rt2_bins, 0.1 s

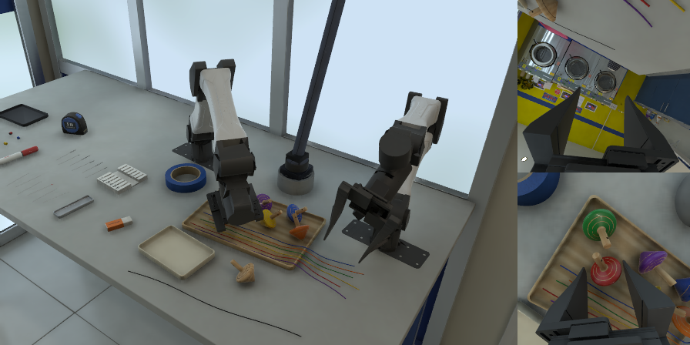R 211 -46 27, -33 -20 -92, -80 57 16, 62. L 274 299 133, 90 -2 -44, -11 96 -27, 75. Camera 933 603 750, -66 -52 -54, -63 78 2

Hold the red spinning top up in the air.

0 128 128 128 128 128 128 108 128 128 128 128 128 128 0
